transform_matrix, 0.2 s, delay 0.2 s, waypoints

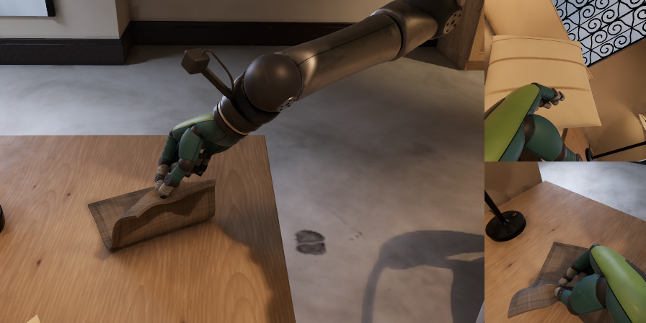R 522 -207 691, 54 34 -77, 28 -93 -21, 0, tips 17 38 124, 17 54 124, 7 45 62, -10 43 56, -22 42 51. L 361 407 836, 54 -84 11, -84 -52 15, 96, tips 15 12 123, 21 -106 124, 4 -106 125, -13 -107 122, -28 -104 102. Camera 549 399 1097, -20 -83 -52, -98 22 2
right matrix: 0.794 0.283 0.538 0.522 0.103 -0.935 0.340 -0.207 0.599 -0.214 -0.771 0.691; gripper: 0.000; thumb: 0.017 0.038 0.124; index: 0.017 0.054 0.124; middle: 0.007 0.045 0.062; ring: -0.010 0.043 0.056; little: -0.022 0.042 0.051
left matrix: 0.068 -0.842 0.535 0.361 0.169 -0.519 -0.838 0.407 0.983 0.148 0.106 0.836; gripper: 0.096; thumb: 0.015 0.012 0.123; index: 0.021 -0.106 0.124; middle: 0.004 -0.106 0.125; ring: -0.013 -0.107 0.122; little: -0.028 -0.104 0.102

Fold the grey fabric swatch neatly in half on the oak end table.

right matrix: 0.830 0.255 0.497 0.541 -0.021 -0.875 0.484 -0.269 0.558 -0.412 -0.720 0.682; thumb: 0.020 0.073 0.104; index: 0.024 0.020 0.103; middle: 0.006 0.045 0.063; ring: -0.011 0.043 0.056; little: -0.021 0.041 0.051
left matrix: 0.069 -0.842 0.536 0.362 0.169 -0.519 -0.838 0.407 0.983 0.148 0.106 0.835
